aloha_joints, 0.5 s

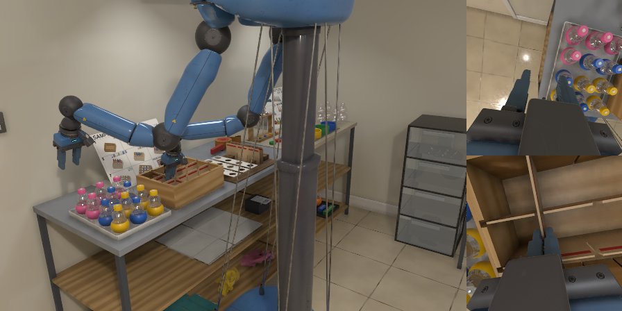R joints -40 17 68 -10 -74 41, 490 76 94, 26 0 -97, 0 -100 0, 7. L joints 40 23 94 13 -101 -35, 520 519 291, 34 0 -94, 0 -100 1, 44. Torso joints 845. Base. Camera -754 1197 740, 58 -75 -32, -79 -61 -3
[0.697, 0.398, 1.647, 0.230, -1.768, -0.616, 0.47, -0.691, 0.305, 1.178, -0.171, -1.283, 0.722, 0.08, 0.845, 0.000, 0.000, 0.000]

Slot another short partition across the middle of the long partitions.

[0.697, 0.398, 1.648, 0.230, -1.769, -0.616, 0.47, -0.692, 0.293, 1.249, -0.170, -1.341, 0.713, 0.21, 0.845, 0.000, 0.000, 0.000]
